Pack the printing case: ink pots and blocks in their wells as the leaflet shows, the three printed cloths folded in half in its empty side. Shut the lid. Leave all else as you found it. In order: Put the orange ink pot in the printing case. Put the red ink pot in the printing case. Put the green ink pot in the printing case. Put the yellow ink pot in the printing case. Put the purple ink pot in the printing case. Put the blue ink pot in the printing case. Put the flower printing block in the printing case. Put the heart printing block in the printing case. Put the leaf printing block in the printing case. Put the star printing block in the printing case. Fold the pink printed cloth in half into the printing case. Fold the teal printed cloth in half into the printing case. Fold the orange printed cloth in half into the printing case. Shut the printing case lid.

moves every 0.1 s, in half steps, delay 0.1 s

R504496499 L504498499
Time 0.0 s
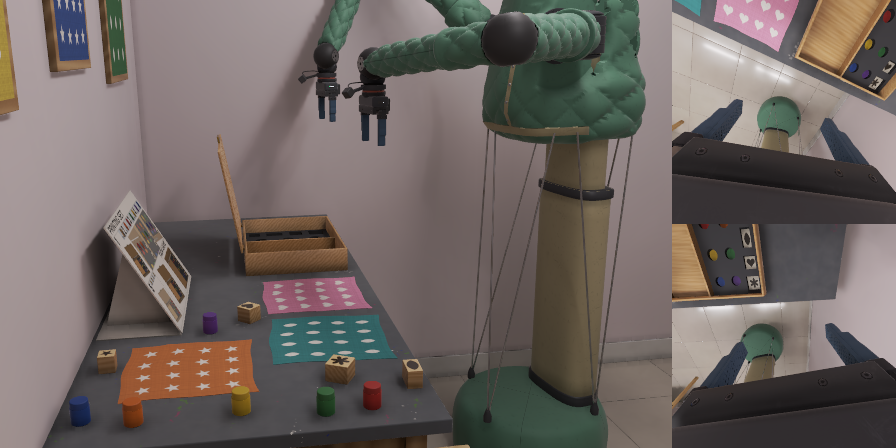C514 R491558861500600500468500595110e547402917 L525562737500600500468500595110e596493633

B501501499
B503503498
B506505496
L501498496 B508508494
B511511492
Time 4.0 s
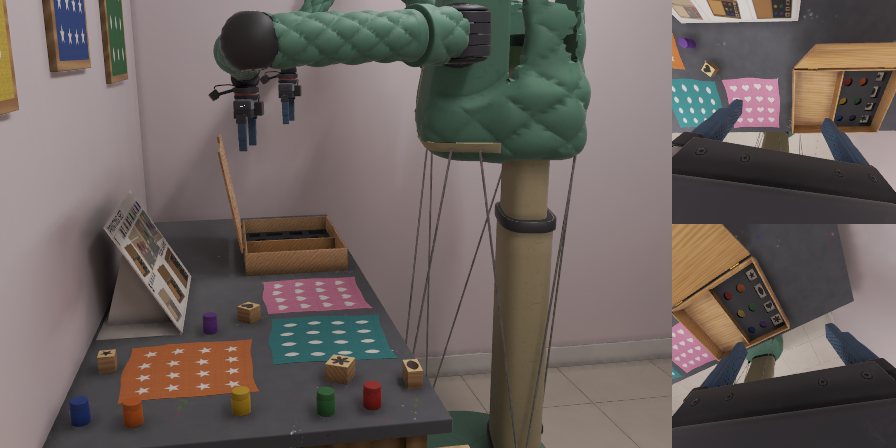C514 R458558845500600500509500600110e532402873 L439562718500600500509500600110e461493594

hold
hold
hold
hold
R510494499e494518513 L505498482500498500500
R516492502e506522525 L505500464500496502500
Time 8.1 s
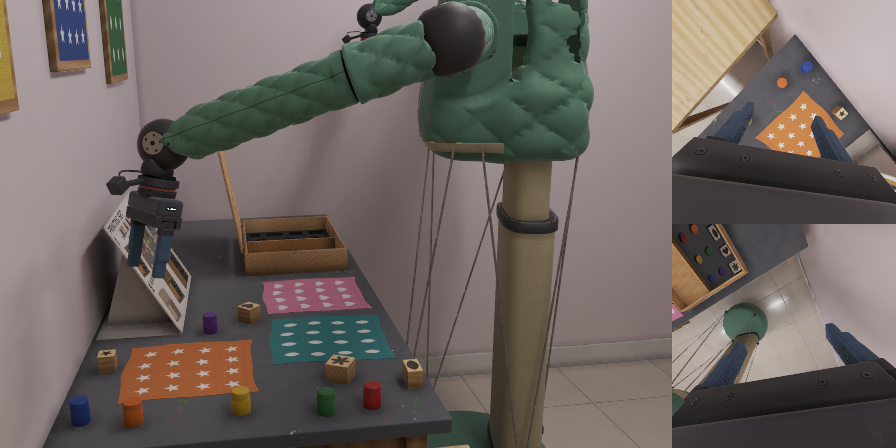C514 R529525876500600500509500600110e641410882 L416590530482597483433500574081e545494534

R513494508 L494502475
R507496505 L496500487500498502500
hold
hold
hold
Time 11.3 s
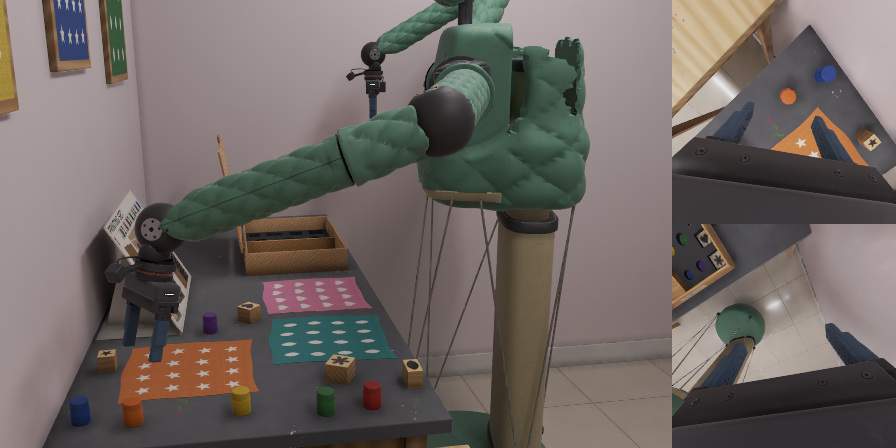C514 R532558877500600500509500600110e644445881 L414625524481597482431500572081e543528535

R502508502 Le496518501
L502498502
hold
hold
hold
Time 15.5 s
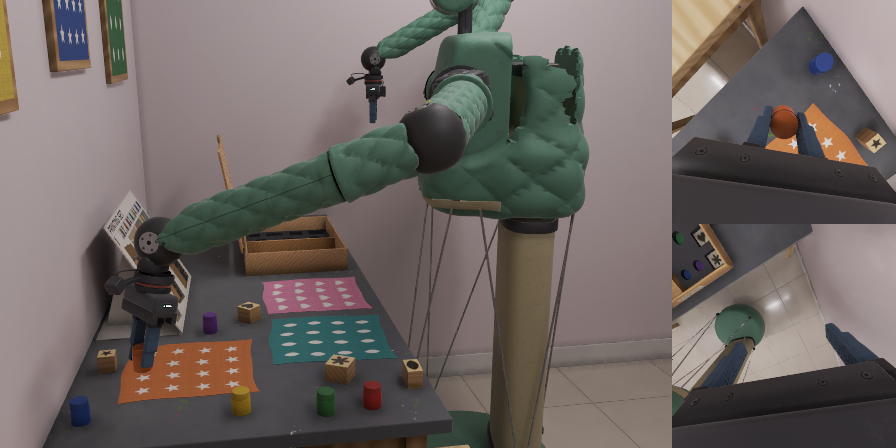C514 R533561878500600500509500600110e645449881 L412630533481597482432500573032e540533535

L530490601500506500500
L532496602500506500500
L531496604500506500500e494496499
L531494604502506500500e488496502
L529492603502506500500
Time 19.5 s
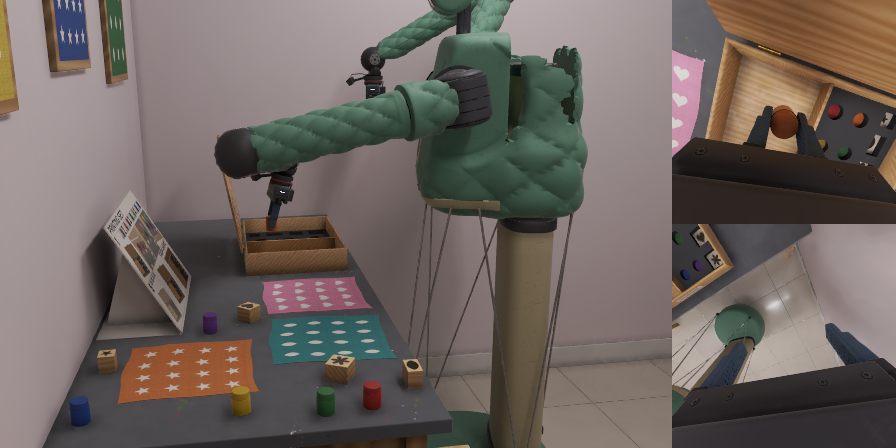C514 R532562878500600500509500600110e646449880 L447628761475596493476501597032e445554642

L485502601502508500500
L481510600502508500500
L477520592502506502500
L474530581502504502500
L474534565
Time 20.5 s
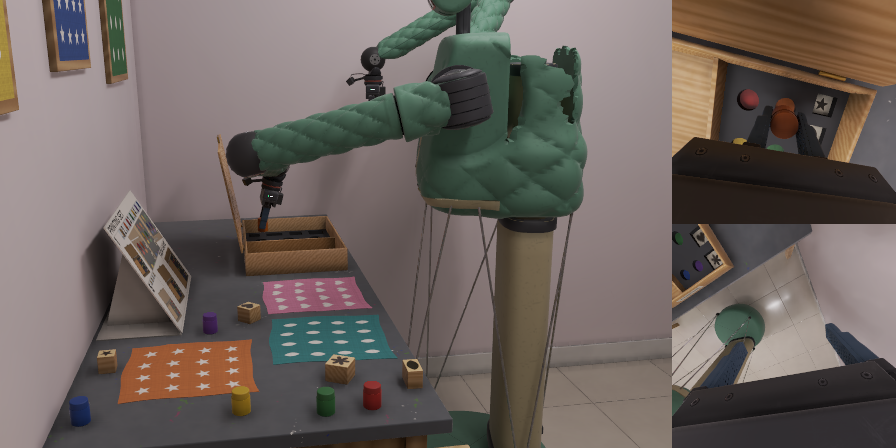C514 R532562878500600500509500600110e646448880 L436640803474597496484500599032e446561681

L500500502500500500500
hold
hold
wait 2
L501496496
L501498494
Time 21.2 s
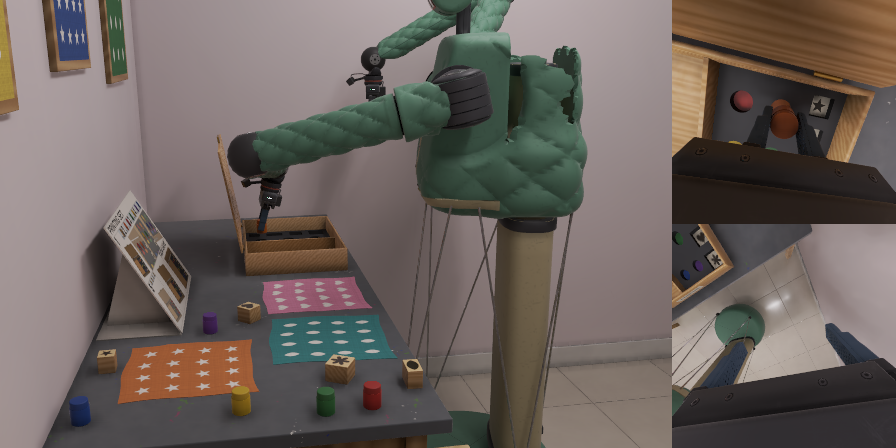C514 R532562878500600500509500600110e646448880 L435641805474597496484500599032e446562683

L501498494
hold
hold
hold
L502500498
L503504496
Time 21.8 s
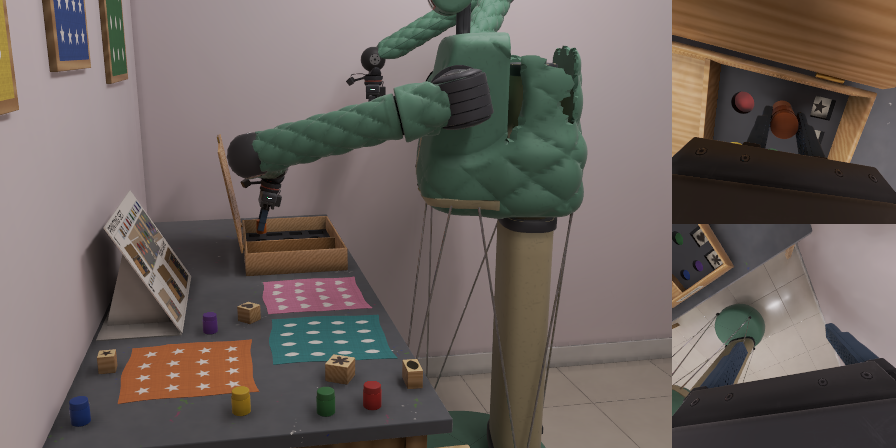C514 R532562878500600500509500600110e646448880 L435642804474597496484500599032e446562682

L503506496
R503496496 L500506498
L500508498
L502508498
L502508498
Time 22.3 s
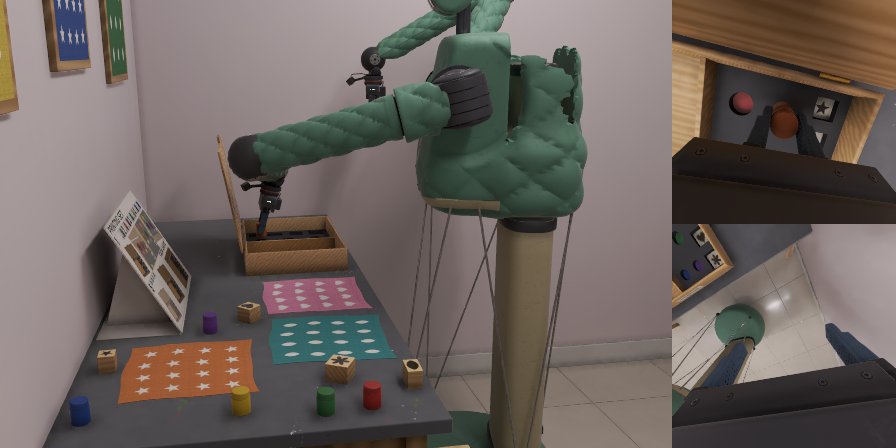C514 R532562878500600500509500600110e646448880 L435644804474597496484500599032e446563683

L500506498
L501506496
L503506496
L502508498
L502508498
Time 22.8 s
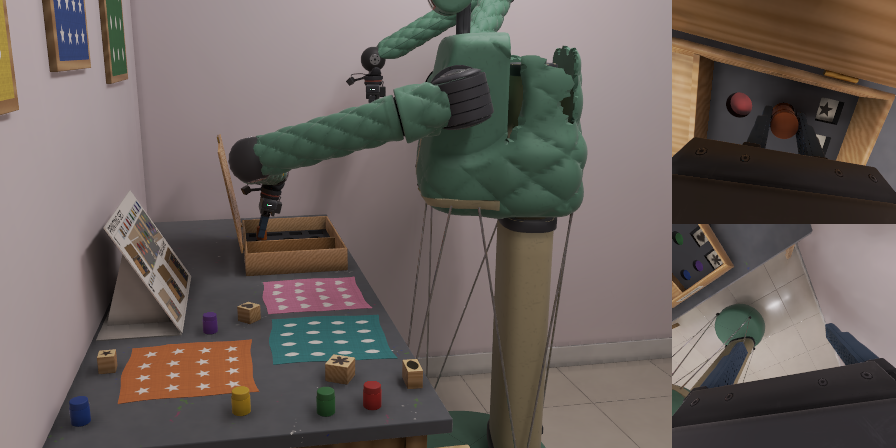C514 R532562878500600500509500600110e646448880 L435647804474597496484500599032e447564683

L502508498
L502506498
L502504498
L502504498
hold
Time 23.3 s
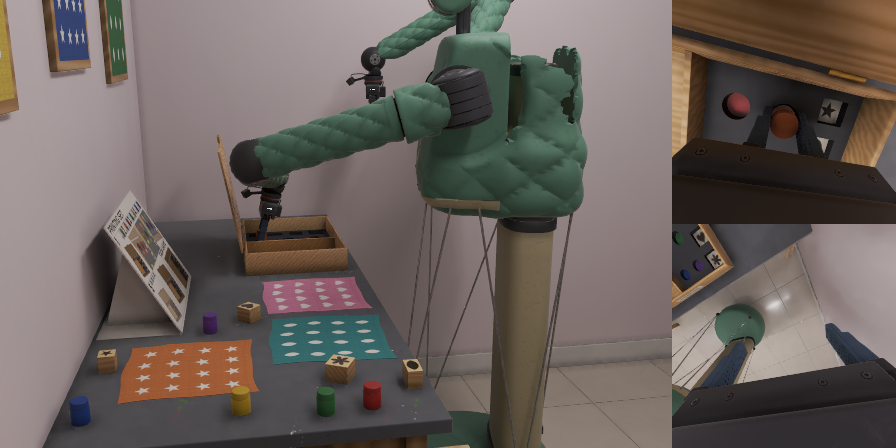C514 R532562878500600500509500600110e646448880 L435650804474596496484500599032e447566683

hold
L502496498500500500514
hold
hold
hold
hold
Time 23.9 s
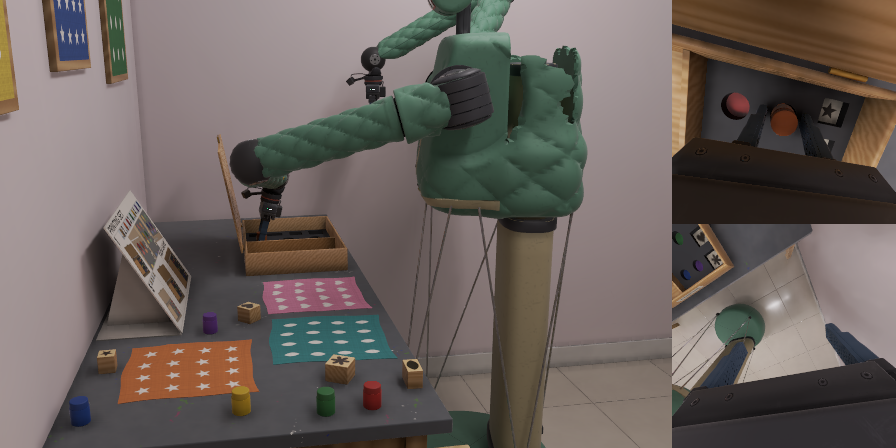C514 R533562878500600500509500600110e646448880 L435650804474596495484500599046e447566683

L500488498
L500474498
L504454499
L508440499
L514432500
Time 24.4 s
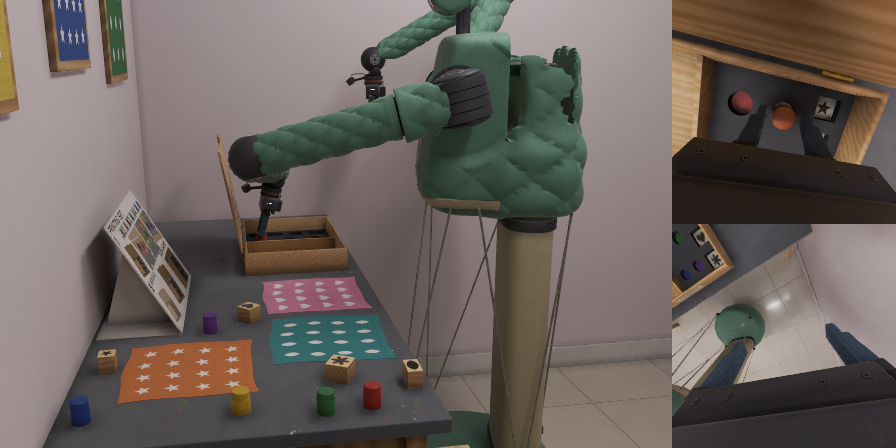C514 R532562878500600500509500600110e646448880 L435644804474597496484500599046e446563683

L522438501
L518456501
L508480499
hold
hold
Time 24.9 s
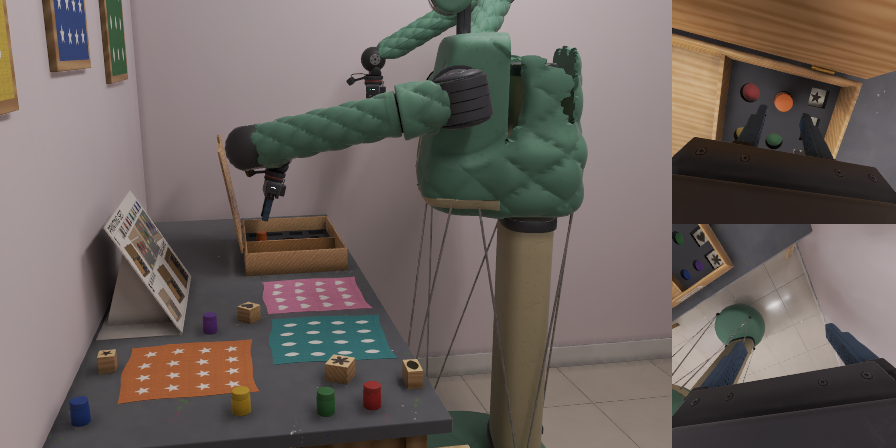C514 R533562878500600500509500600110e646448880 L438633804474596496484500599046e445557682

L508492485
L518484470
L525478453
L531472440e496500455
L537468425e495494437
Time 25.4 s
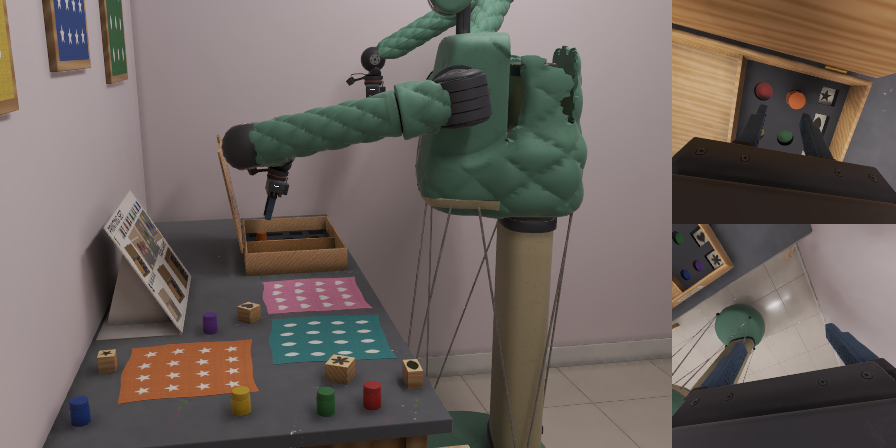C514 R532562878500600500509500600110e646448880 L442630797474596496484500599046e444555677

L543466411e496486431
L542468403e498484419
L543472401e502488417
L543478399498496498500e506494418
L539482397498492498500
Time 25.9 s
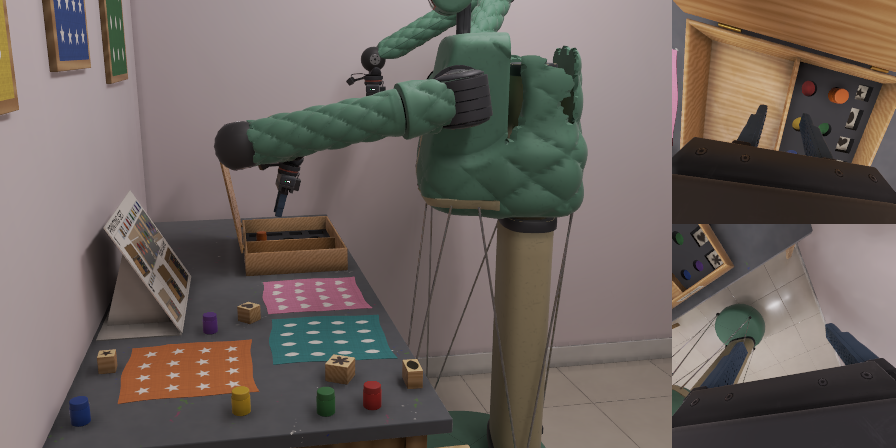C514 R533562878500600500509500600110e646448880 L453622772474596496484500599046e443552655

L537486396500492498500
L536490394500492498500
L533494396500492498500
L534494394498492498500
L534494392498494498500
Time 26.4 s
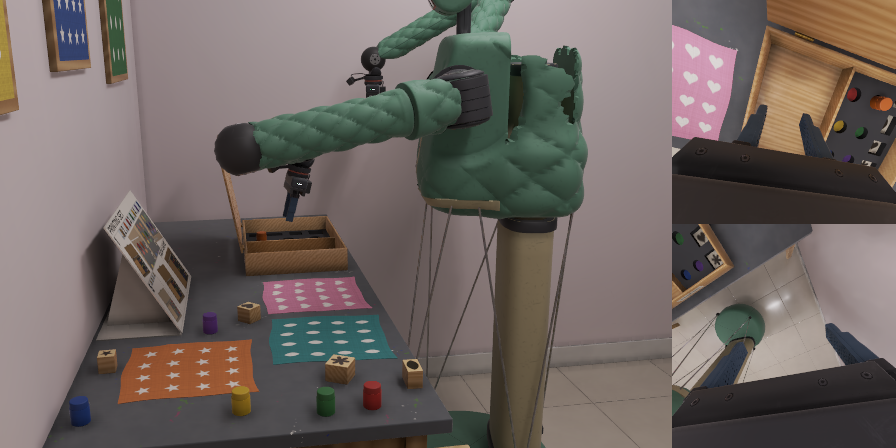C514 R532562878500600500509500600110e646449880 L463619744476597495477500597046e448550628

L533494396500494498500
L533496396500492498500
L533496396500492498500
L533494396500494498500
L534494394498494498500
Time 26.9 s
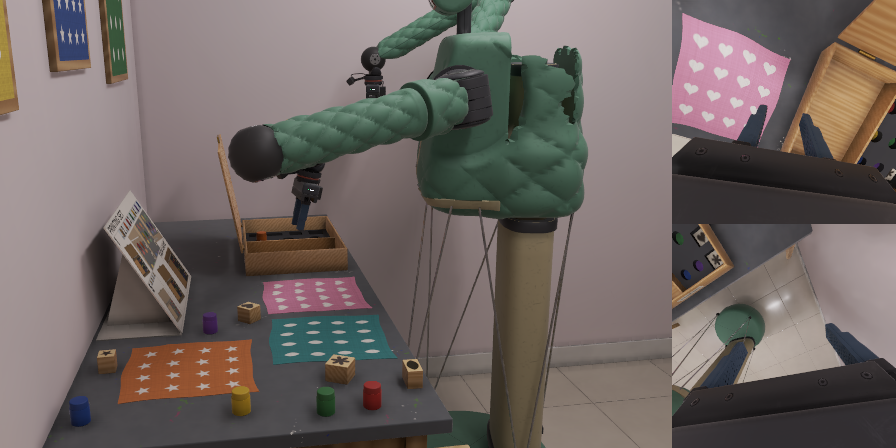C514 R533562878500600500509500600110e646449880 L472618716477597494471499596046e460549599

L534496394498492498500e569482399
L528498403500492498500
L516498444
L505498480
hold
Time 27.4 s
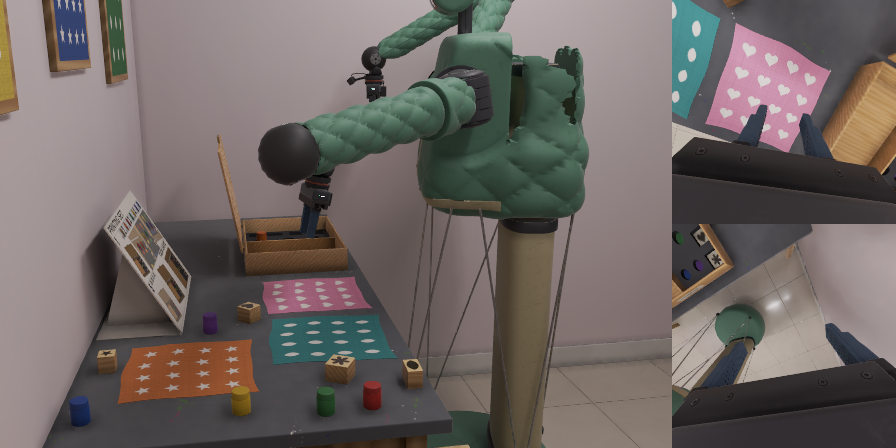C514 R533561878500600500509500600110e646449880 L478618694479598493466499594046e478545575

hold
hold
hold
hold
hold
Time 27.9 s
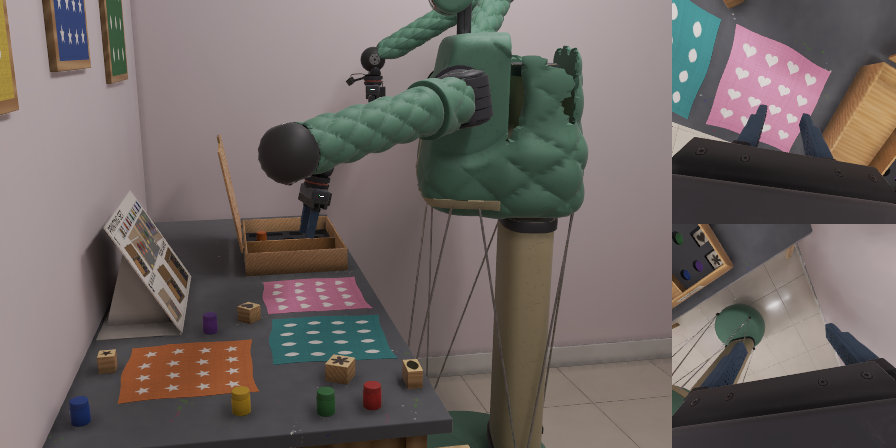C514 R532562878500600500509500600110e645449880 L478618694479598492466500594046e478545574

L496498485500498500500
L486496472
L478494454500496500500
L472494439500494498500
L465494422500494498500
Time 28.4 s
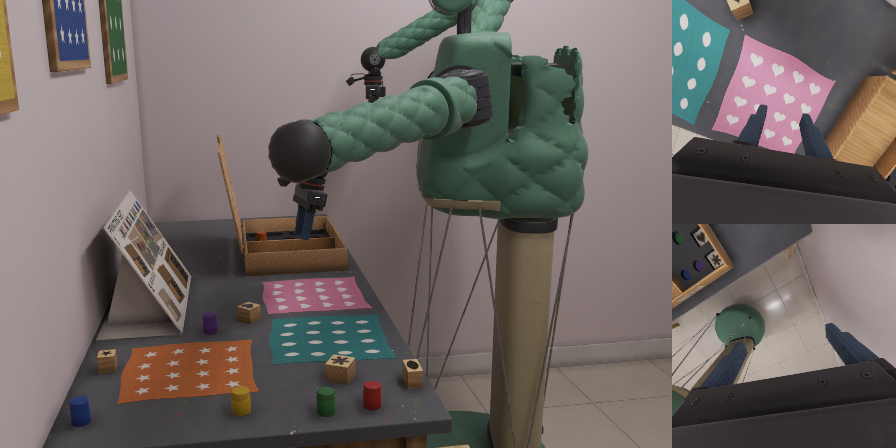C514 R532562878500600500509500600110e645449880 L474617686480598492463500593046e483543568

L459492409502494498500e585470429
L457492403502492498500
L457492403500492498500
L461492403500492498500
L468494402500492498500
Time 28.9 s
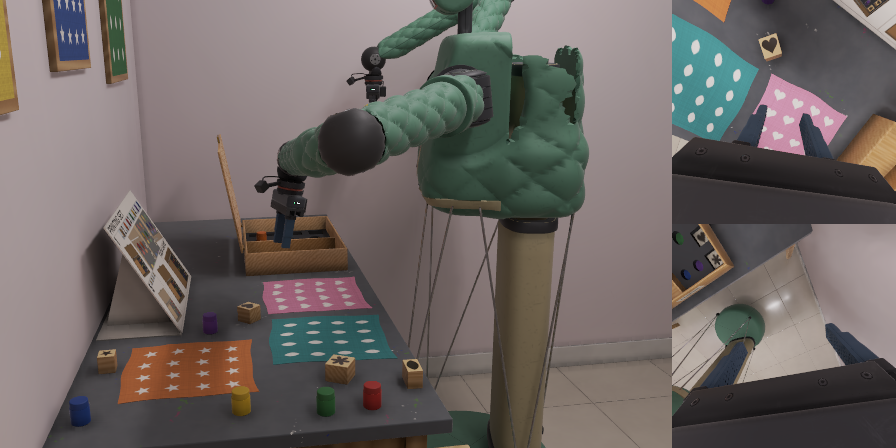C514 R533561878500600500509500600110e645449880 L463616662483598492457500590046e507537550

L476494398500492498500
L485494395500492500503
L497496394500492500500
L507496396500490500503
L517496397500490500500
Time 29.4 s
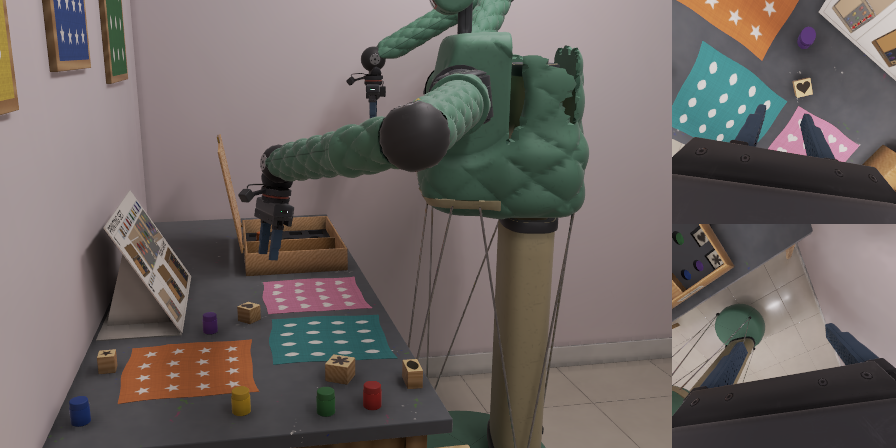C514 R533561878500600500509500600110e645449881 L458615633485598491450500587051e533533538

L525498399500490500503
L535500400500490500500
L542500405500490500500
Re493500503 L550500406498490500500e611492490
L554500409498490500505e610496494
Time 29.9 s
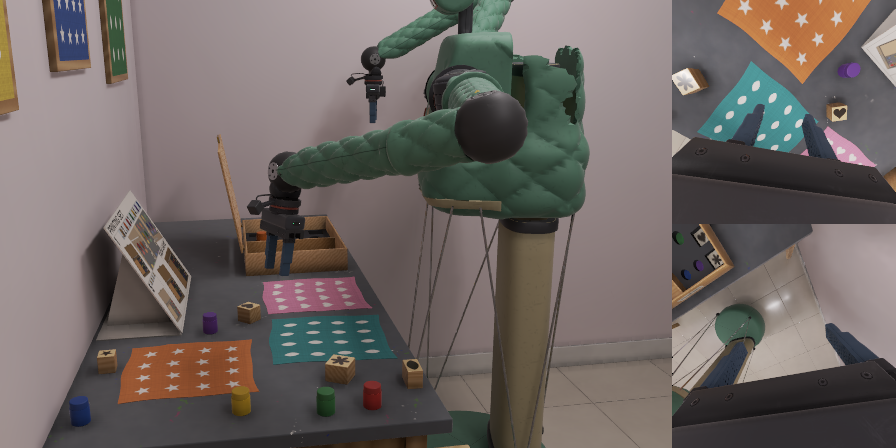C514 R532561878500600500509500600110e645449881 L467615606486599490442500582054e563529531

L553498411500490500500e607494499
L554500409500490500500e604488505
L556502409500490500500e602486509
L555502411500492500505e599488512
L557502413498492500500e593486515
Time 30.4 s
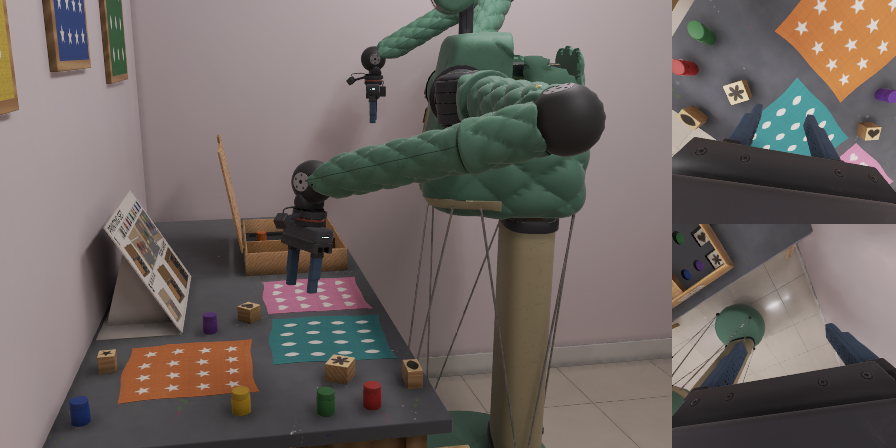C514 R533561877500600500509500600110e644449881 L481616580487599489435500576064e593527532

L561504416498490500500e588488519
L564508418500492500500e588490523
L566510421500496500500e585484524
L568510423e577486527
L569512425e573488529
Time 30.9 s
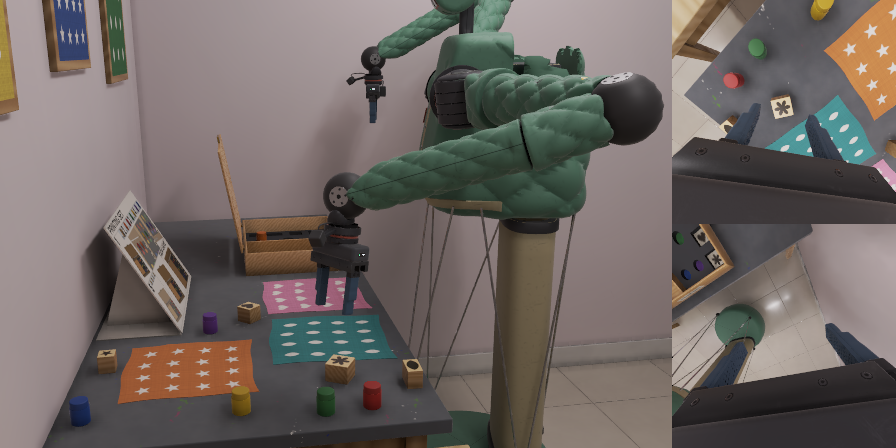C514 R533561877500600500509500600110e644449881 L498619557488599488431500572064e619523537

L564512436e565484526
Re500498502 L558512446e553484524
L548512459e542490520
L541508466e538494518
Re500500500 L530504474e524494514
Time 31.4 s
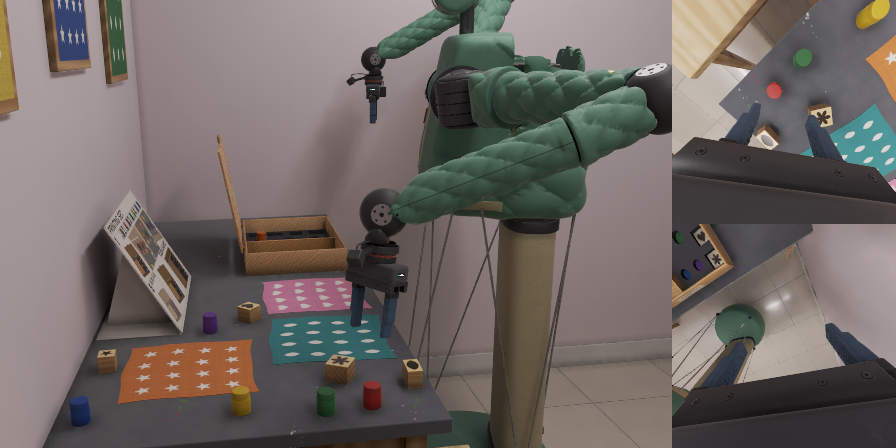C514 R533561877500600500509500600110e644449881 L514623542488599488431500572064e635520544

L523506481
L511500492
hold
L500498502
hold
